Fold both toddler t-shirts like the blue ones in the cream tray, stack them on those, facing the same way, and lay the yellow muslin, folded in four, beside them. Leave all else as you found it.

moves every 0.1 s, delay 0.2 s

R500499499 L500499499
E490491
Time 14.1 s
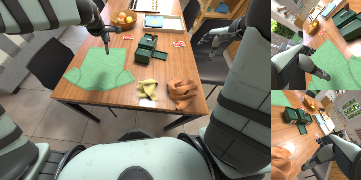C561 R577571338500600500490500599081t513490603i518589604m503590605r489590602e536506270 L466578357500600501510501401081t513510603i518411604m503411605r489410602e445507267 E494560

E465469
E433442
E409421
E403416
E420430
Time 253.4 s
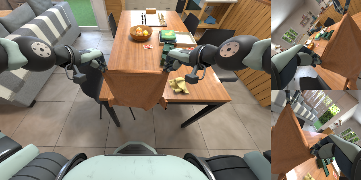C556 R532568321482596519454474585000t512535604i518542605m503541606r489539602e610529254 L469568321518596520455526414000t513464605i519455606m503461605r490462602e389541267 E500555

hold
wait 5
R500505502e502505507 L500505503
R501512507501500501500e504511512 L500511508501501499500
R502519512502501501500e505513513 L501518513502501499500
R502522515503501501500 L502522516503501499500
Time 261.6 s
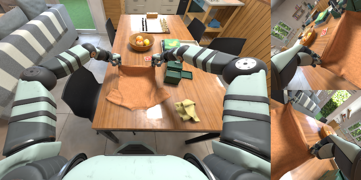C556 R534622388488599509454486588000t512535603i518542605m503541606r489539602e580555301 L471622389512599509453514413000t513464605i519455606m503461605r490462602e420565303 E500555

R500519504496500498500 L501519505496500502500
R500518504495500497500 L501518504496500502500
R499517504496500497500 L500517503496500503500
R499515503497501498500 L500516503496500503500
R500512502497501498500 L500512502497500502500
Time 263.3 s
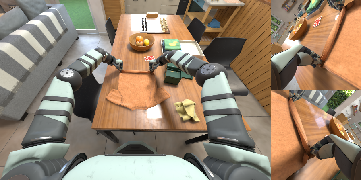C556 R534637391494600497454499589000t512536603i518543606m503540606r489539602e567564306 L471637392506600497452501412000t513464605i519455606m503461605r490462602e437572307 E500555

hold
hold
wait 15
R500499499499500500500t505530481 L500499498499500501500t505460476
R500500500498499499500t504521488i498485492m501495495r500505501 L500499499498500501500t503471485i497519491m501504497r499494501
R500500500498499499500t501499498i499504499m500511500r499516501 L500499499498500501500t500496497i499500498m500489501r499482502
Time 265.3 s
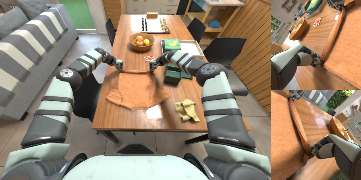C556 R534637391494600497454500589000t512537603i518543606m503540606r489539602e567565307 L471637392506600496452500412000t513464605i519455607m503461605r490462602e437571307 E500555

R500500499498500499500t500480502i499517501m500521500r499522500 L500500498498500501500t499518499i499484499m500480501r499474502
R500499499t500476502i499520500r500522500 L500500498t499521500i499482499m500475501r500483500
R500499499498500499500t500477502i500519499m501515499r501512499 L500500498499500501500t499526499i498481498m500480499r501492498
R501499499498500499500t500489500i500509499m500508499r501506499 L500500498498500501500t500513499i499492499m500491499r501495498e523509501
R500500499498500499500t500497500m500504500 L500499498498499501500t500505500e525510500
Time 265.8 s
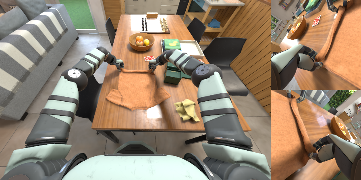C556 R534637392496600492454505588035t512515605i517564605m504562605r489563603e563566307 L471637393504600493452496412036t513484605i517435605m504436605r489439603e443572308 E500555

R501500499i500499500 L500499498498499501500m500501500e521509500
R500500499499500499500t500501500 L500499497499500501500r500499500e516508499
R500499499499500499500 Lt500499500i500501501e510506499
L500499497500500501500
hold
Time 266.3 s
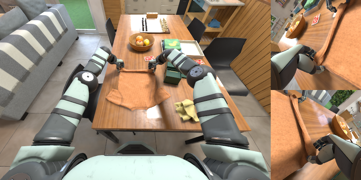C556 R534637393497599490454507588038t513514604i517564605m503565606r489564602e559568308 L471637393503600491453493412038t513486605i517435605m504436605r489435602e452576308 E500555

L500499496500500500500
hold
hold
hold
hold
hold
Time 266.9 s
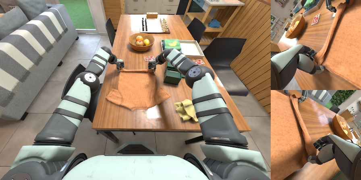C556 R534637393497599490454507588038t513514604i517564605m503565606r489564602e559568308 L471637393502599490453492412037t513485605i517436606m504436605r489435602e453576308 E500555

R500498497 L500499495
hold
hold
hold
R500499503502500501500 L498499502501499499500
R500499509503501502500 L498498507503499498500
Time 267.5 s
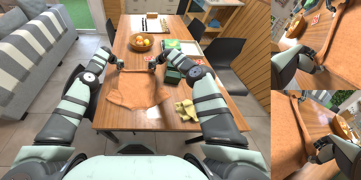C556 R534637392497599490454507588038t513514604i517564605m503565606r489564602e559568308 L471637393502599490453493412037t513485605i517436606m504436605r489435602e452576308 E500555

R501499514505502503500 L499498512505498497500
R500498515506502503500 L499497514506498497500
R500496512507502503500 L499496511506499497500
R499494507507502503500 L499495507507499497500e492500501
R502492503506502503500 L498493504507498496500e484487503
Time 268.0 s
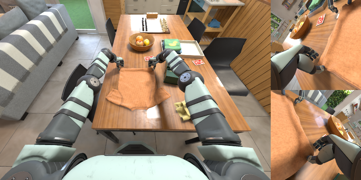C556 R534636401492600501456496590038t513514604i517564605m503565606r489564602e554576308 L471636401508600500455503411037t513485605i517436606m504436605r489435602e452581307 E500555

R502489500506502503500 L500489500507498496500e478480502
R500485499507502503500 L500485499506499497500e478478500
R499483499507501503500 L501482498506499498500e481482499
R500480499506501503500 L499481497506499498500
R501477499506501503500e512493498 L500478498506499497500
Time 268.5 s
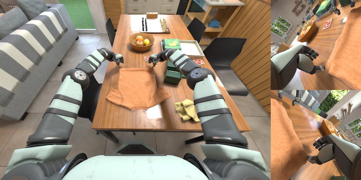C556 R534630403487598512460483590038t513514604i517564605m503565606r489564602e564569307 L471629404513598512458517411037t513485605i517436606m504436605r489435602e441571308 E500555

R500478498505501502500 L500478499505499497500
R501479498504500502500 L500479498504500498500
R500483498503500502500 L500483498503500498500
R500487498503501501500 L499487498
R499493498 L500493498501500499500
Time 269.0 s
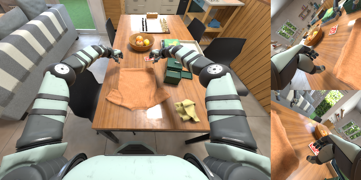C556 R535620404483597520461475589038t513514604i517564605m503565606r489564602e571564306 L471620404517597519460525412037t513485605i517436606m504436605r489435602e433563306 E500555

L500497498501500500500
hold
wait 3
L500499499
L500499500
hold
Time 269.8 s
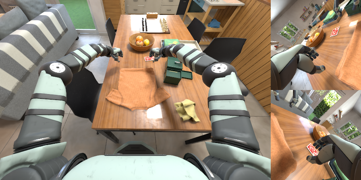C556 R535619404483596521462474589038t513514604i517564605m503565606r489564602e572563305 L471618404517596521460526412037t513485605i517436606m504436605r489435602e433562306 E500555

hold
R500498498
hold
R500498498500499500500t500503500i500497500m500496500r500496500 L500499496500502500500t500496500i501505500m500503500r500503500
R499497497499498500500t500505500i500495500m500494500r500495500 L501498491500505500500t500495500i501506500m500505500r500505500
R498495495499497499500r500495500 L503496486499509501500t500495500i500506500r500505500
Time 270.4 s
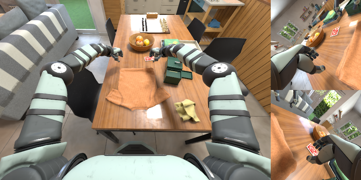C556 R535619404483596521462474589037t513514604i517564605m503565606r489564602e572563305 L471618404517596520459526412037t513485605i517436606m504436605r489435602e433562306 E500555

R496493493498496498500t500504500i500496500m500496500r500496500 L505495481498512502500t500496500m500505500r500504500
R497493492498495498500t500503500i500498500r500498500 L505494478498514502500t500492499i500506499m500502500
R497493492498495498500t501513497i500493499m500495499 L505494477499515502500t500499500i500500499
R496493493498495498500t500501500i500499500m500499500 L506495478499515502500i500499500m500501500
R495493493498495498500t500499500 L506495478498515502500t500502500
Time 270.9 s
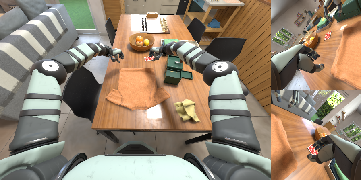C556 R533616401484597517455478586025t513520604i517558605m503558606r489558602e571560305 L473617396518597515442523422022t513477604i518445605m504442605r490441602e427558304 E500555

R496493492498496498500m500502500 L506495478498515502500
R497493492498496498500 L505494478499515502500
R496493493499495498500 L506494478499515502500
R496493493499495498500 L506494478499515502500
R497493493498495498500 L506495478499514503500
